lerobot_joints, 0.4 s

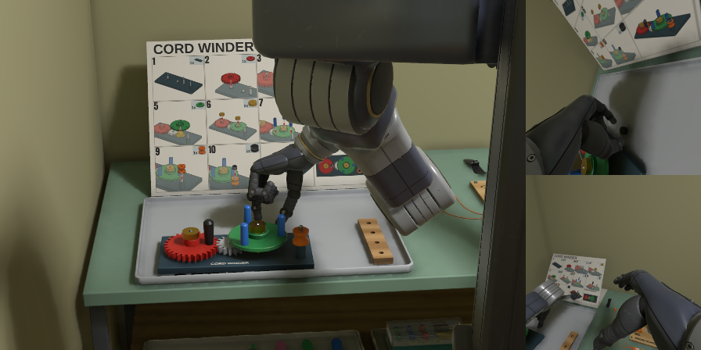R joints -4 33 -1 100 37 -73 12, 567 -13 1089, 16 68 -72, 92 15 35, 96, tips 15 -12 123, 21 106 124, 4 106 125, -13 107 122, -28 104 102. L joints -21 48 50 53 -76 -78 49, 558 347 834, -30 16 -94, -39 -92 -3, 15, tips 15 -26 125, 15 -69 126, 6 -44 74, -10 -40 66, -21 -39 59. Torso joints 612. Base. Camera -781 150 1499, 91 14 -40, 15 -99 -1
{"right_j1.pos": -3.9, "right_j2.pos": 33.2, "right_j3.pos": -1.0, "right_j4.pos": 100.0, "right_j5.pos": 37.4, "right_j6.pos": -73.0, "right_j7.pos": 12.5, "right_grip.pos": 100, "right_thumb_x.pos": 14.9, "right_thumb_y.pos": -12.0, "right_thumb_z.pos": 123.1, "right_index_x.pos": 21.1, "right_index_y.pos": 105.6, "right_index_z.pos": 124.2, "right_middle_x.pos": 3.9, "right_middle_y.pos": 106.3, "right_middle_z.pos": 125.3, "right_ring_x.pos": -12.6, "right_ring_y.pos": 106.7, "right_ring_z.pos": 121.6, "right_little_x.pos": -28.1, "right_little_y.pos": 104.4, "right_little_z.pos": 102.2, "left_j1.pos": -20.7, "left_j2.pos": 48.3, "left_j3.pos": 49.6, "left_j4.pos": 52.6, "left_j5.pos": -76.4, "left_j6.pos": -78.4, "left_j7.pos": 49.0, "left_grip.pos": 16, "left_thumb_x.pos": 15.1, "left_thumb_y.pos": -25.6, "left_thumb_z.pos": 124.7, "left_index_x.pos": 15.5, "left_index_y.pos": -68.7, "left_index_z.pos": 125.9, "left_middle_x.pos": 6.1, "left_middle_y.pos": -43.5, "left_middle_z.pos": 74.1, "left_ring_x.pos": -10.0, "left_ring_y.pos": -39.8, "left_ring_z.pos": 66.3, "left_little_x.pos": -21.3, "left_little_y.pos": -39.1, "left_little_z.pos": 59.4, "t1.pos": 611.7, "forward.pos": 0.0, "left.pos": 0.0, "turn_left.pos": 0.0}

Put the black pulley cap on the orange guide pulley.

{"right_j1.pos": -3.9, "right_j2.pos": 33.1, "right_j3.pos": -1.0, "right_j4.pos": 100.0, "right_j5.pos": 37.4, "right_j6.pos": -72.9, "right_j7.pos": 12.4, "right_grip.pos": 100, "right_thumb_x.pos": 14.9, "right_thumb_y.pos": -12.0, "right_thumb_z.pos": 123.1, "right_index_x.pos": 21.1, "right_index_y.pos": 105.6, "right_index_z.pos": 124.3, "right_middle_x.pos": 3.9, "right_middle_y.pos": 106.3, "right_middle_z.pos": 125.3, "right_ring_x.pos": -12.6, "right_ring_y.pos": 106.7, "right_ring_z.pos": 121.6, "right_little_x.pos": -28.1, "right_little_y.pos": 104.3, "right_little_z.pos": 102.2, "left_j1.pos": -20.9, "left_j2.pos": 48.4, "left_j3.pos": 51.3, "left_j4.pos": 51.1, "left_j5.pos": -77.8, "left_j6.pos": -76.9, "left_j7.pos": 50.1, "left_grip.pos": 11, "left_thumb_x.pos": 15.1, "left_thumb_y.pos": -30.6, "left_thumb_z.pos": 123.7, "left_index_x.pos": 15.5, "left_index_y.pos": -63.7, "left_index_z.pos": 124.9, "left_middle_x.pos": 6.0, "left_middle_y.pos": -43.6, "left_middle_z.pos": 74.2, "left_ring_x.pos": -10.0, "left_ring_y.pos": -39.7, "left_ring_z.pos": 66.2, "left_little_x.pos": -20.6, "left_little_y.pos": -38.6, "left_little_z.pos": 59.5, "t1.pos": 612.3, "forward.pos": 0.1, "left.pos": 0.1, "turn_left.pos": 0.0}
